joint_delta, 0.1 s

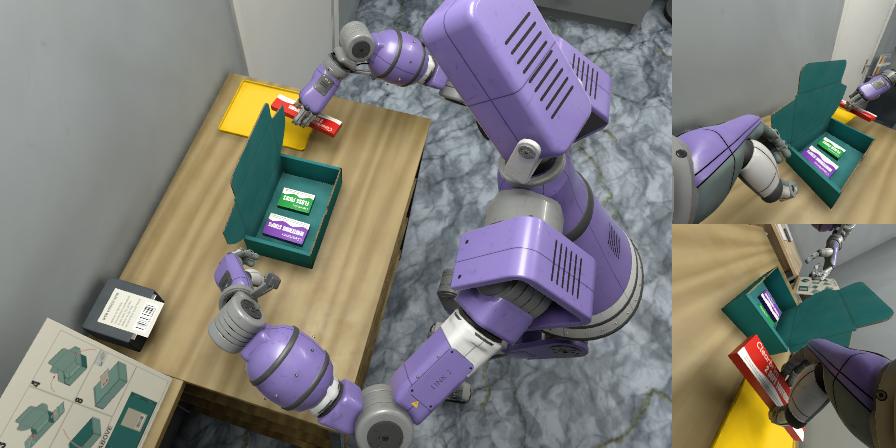R joints 55 38 -12 103 65 -78 -65, 562 -224 961, 49 -10 -86, 20 98 0, 37, tips 16 20 124, 23 72 125, 7 72 125, -10 43 56. L joints 61 50 -16 97 91 -80 10, 505 215 1021, -24 -52 -82, -91 42 0, 34, tips 15 -22 125, 24 -71 126, 6 -71 125, -10 -40 66. Torso joints 440. Base. Camera 225 572 1994, 15 -45 -88, -96 -29 -2

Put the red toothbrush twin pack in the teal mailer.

R434492508658363479713485t501512498i500495499m500494498r500500500 L502500500500500499501499t500499500i500501500m500499500r500500501 B500500500
